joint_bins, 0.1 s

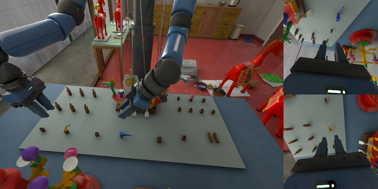R joints 15 31 59 12 -93 74, 597 -309 176, 0 21 -98, 100 1 0, 26. L joints -12 23 66 36 -78 -76, 576 -25 184, 6 -61 -79, 99 11 -1, 29. Torso joints 841. Base. Camera 869 53 560, -72 -3 -69, -7 100 4

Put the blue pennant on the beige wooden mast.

128 128 128 128 128 128 69 128 137 108 132 133 115 79 128 128 128 128
